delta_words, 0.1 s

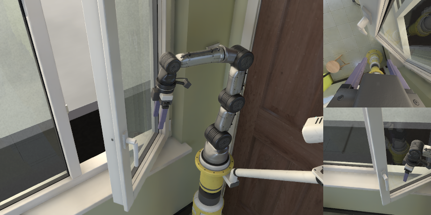R -14 707 863, -16 99 1, -27 -5 96, 60. Camera 1908, 0 60 80, 100 0 0

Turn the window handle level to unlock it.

R left 4 down 21 near 20 cw 5 tipleft 9
